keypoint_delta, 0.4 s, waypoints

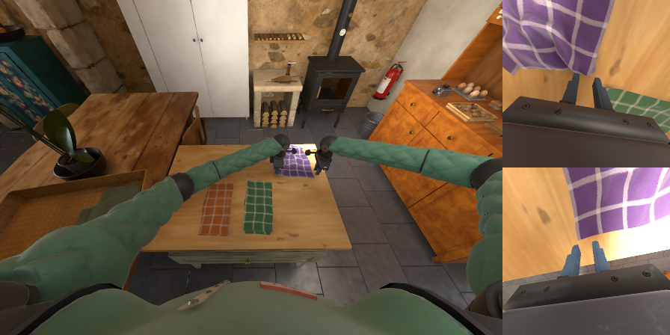R 375 779 615, 0 100 1, 0 -1 100, 23. L 141 777 624, 0 100 0, 0 0 -100, 26. Base. Head 0 50. Camera 1608, 0 77 64, 100 0 0

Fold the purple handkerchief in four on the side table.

R504477499499500494499500508 L497477501500500495500500504 B500500500
